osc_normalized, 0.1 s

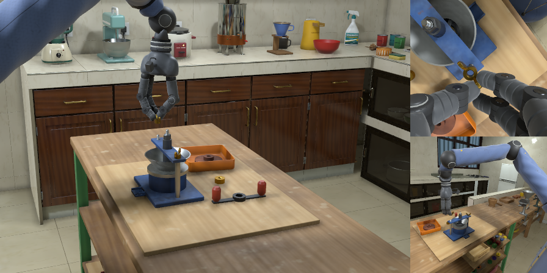R 722 58 212, -8 -3 -100, -68 73 3, 0, tips 0 -10 176, 15 7 178, -15 3 176. Base. Camera 207 -1338 616, 41 86 -30, 90 -43 2

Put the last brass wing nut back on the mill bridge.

[0.000, 0.001, -0.032, 0.004, 0.002, -0.015, 1.00, 0.000, 0.000, 0.000, 0.000, 0.000, 0.000, 0.000, 0.000, 0.000, 0.000, 0.000, 0.000]
